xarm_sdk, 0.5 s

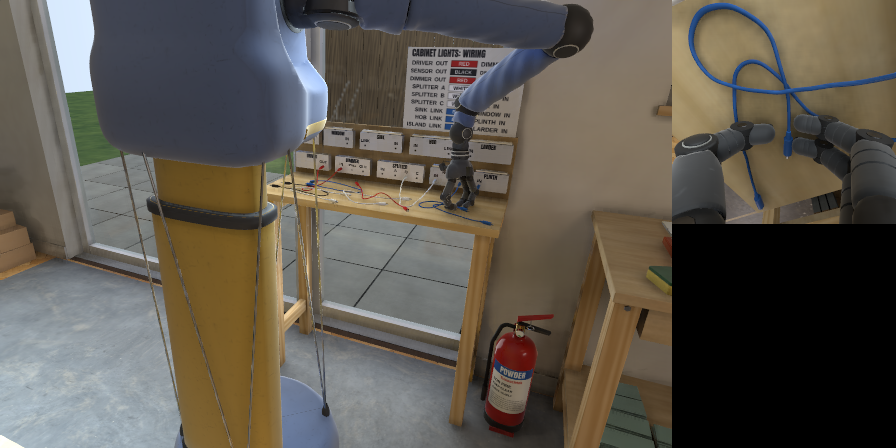R 575 -511 854, -6 -8 -99, 84 -55 -1, 20, tips 0 -22 159, 15 20 160, -15 21 160. Camera -963 -661 1377, 86 34 -37, 38 -93 1
arm.set_servo_cartesian([574.7, -511.4, 854.3, -179.5, 5.9, 56.7])
arm.set_gripper_position(113)
arm.move_thumb(0.0, -22.1, 158.6)
arm.move_index(15.2, 20.4, 159.9)
arm.move_middle(-15.2, 21.0, 159.9)

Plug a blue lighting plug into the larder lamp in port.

arm.set_servo_cartesian([574.2, -512.5, 854.2, -179.4, 5.9, 56.8])
arm.set_gripper_position(32)
arm.move_thumb(0.0, -15.1, 158.6)
arm.move_index(15.2, 11.7, 160.0)
arm.move_middle(-15.2, 12.2, 159.9)
